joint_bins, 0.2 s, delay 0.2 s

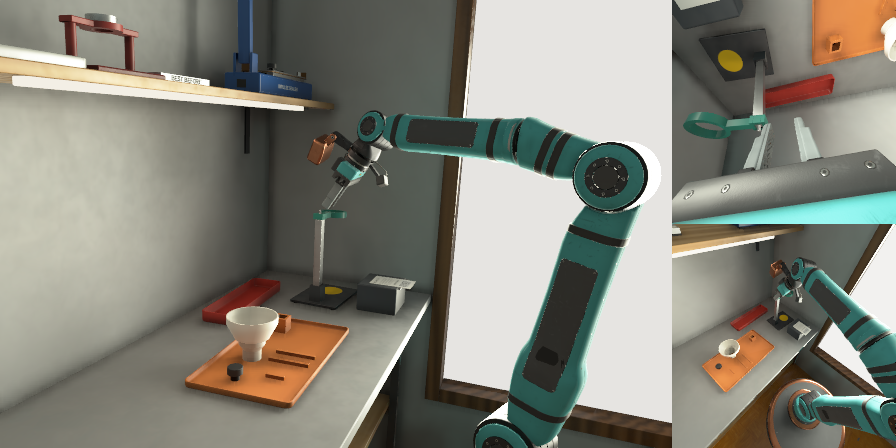R joints -3 -16 105 15 62 -30, 593 73 299, 47 25 -84, -48 88 -1, 30. Camera -387 993 503, 71 -68 -19, -69 -72 4

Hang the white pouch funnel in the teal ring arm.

108 126 138 121 116 143 68
